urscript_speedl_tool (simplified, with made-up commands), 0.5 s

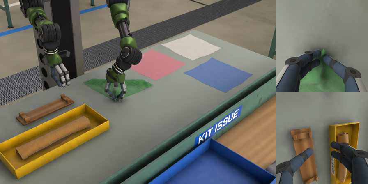R -325 803 1298, 33 88 -33, 61 -47 -63, 39, tips 0 -29 146, 12 28 147, -12 28 146. L -89 907 1352, 0 100 0, -100 0 1, 5, tips 0 11 145, 12 -10 147, -12 -11 146. Base. Camera 1724, 1 54 84, 100 -2 0

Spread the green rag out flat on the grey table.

right: speedl(in_tool([0.000, 0.000, 0.000, 0.00, 0.00, 0.00]), a=5)
right: rq_move(176)
right: set_thumb([0.000, 0.000, 0.000])
right: set_index([0.000, 0.000, 0.000])
right: set_middle([0.000, 0.000, 0.000])
left: speedl(in_tool([0.000, 0.000, 0.000, 0.00, 0.00, 0.00]), a=5)
left: rq_move(255)
left: set_thumb([0.000, -0.011, 0.001])
left: set_index([0.000, 0.015, -0.001])
left: set_middle([0.000, 0.013, 0.000])
set_base([0.000, 0.000, 0.000])
